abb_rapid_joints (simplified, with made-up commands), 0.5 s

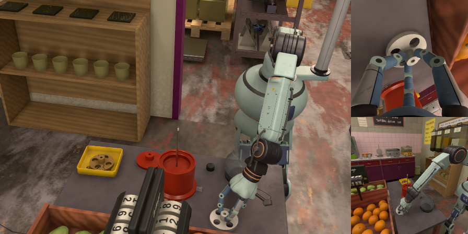R joints 17 59 74 -43 27 85, 611 -284 796, 20 -42 -89, 37 -80 46, 21, tips 0 -15 147, 19 8 152, -18 7 151. Torso joints 292. Camera 1507 -501 1786, -83 3 -56, 1 100 3
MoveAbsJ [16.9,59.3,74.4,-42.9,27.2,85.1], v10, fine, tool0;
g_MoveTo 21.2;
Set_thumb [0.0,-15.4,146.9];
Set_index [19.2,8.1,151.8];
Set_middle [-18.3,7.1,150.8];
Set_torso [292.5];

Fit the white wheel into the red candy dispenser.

MoveAbsJ [17.3,55.8,76.4,-40.6,27.9,81.7], v30, fine, tool0;
g_MoveTo 6.2;
Set_thumb [0.0,-15.1,146.8];
Set_index [5.6,3.5,147.4];
Set_middle [-4.5,3.4,146.0];
